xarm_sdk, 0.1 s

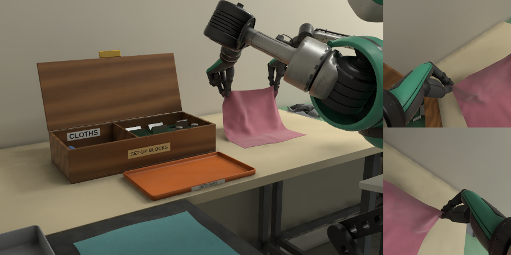R 654 -125 148, 0 11 -99, 100 0 0, 0, tips 15 41 126, 24 49 126, 8 51 126, -10 43 56, -22 42 51. L 655 97 151, 0 -11 -99, -100 0 0, 0, tips 15 -40 125, 24 -50 126, 8 -49 126, -10 -43 56, -22 -42 51. Base. Camera -514 946 434, 82 -50 -27, -52 -85 -1
right.set_servo_cartesian([654.1, -124.8, 148.0, -179.8, -6.1, 89.9])
right.set_gripper_position(0)
right.move_thumb(15.3, 41.3, 126.0)
right.move_index(24.4, 49.5, 125.5)
right.move_middle(8.4, 51.1, 126.3)
right.move_ring(-10.1, 42.7, 55.7)
right.move_little(-21.8, 41.7, 51.0)
left.set_servo_cartesian([655.3, 97.2, 150.6, -179.8, -6.4, -90.0])
left.set_gripper_position(0)
left.move_thumb(14.8, -39.8, 125.1)
left.move_index(23.8, -49.8, 125.6)
left.move_middle(8.0, -48.8, 126.0)
left.move_ring(-10.0, -42.8, 55.8)
left.move_little(-21.9, -41.7, 50.7)
base.move(0.0, 0.0, 0.0)

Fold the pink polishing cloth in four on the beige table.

right.set_servo_cartesian([669.0, -124.3, 134.5, -180.0, -6.1, 89.9])
right.move_thumb(17.2, 64.0, 117.9)
right.move_index(20.9, 39.9, 121.6)
right.move_middle(5.7, 41.3, 121.0)
right.move_ring(-10.1, 42.6, 55.7)
right.move_little(-21.2, 41.0, 51.2)
left.set_servo_cartesian([670.1, 97.7, 137.1, -179.5, -6.5, -90.0])
left.move_thumb(16.7, -59.1, 117.6)
left.move_index(21.1, -40.8, 121.7)
left.move_middle(5.6, -40.4, 121.5)
left.move_ring(-10.0, -42.4, 56.0)
left.move_little(-21.4, -41.5, 50.9)
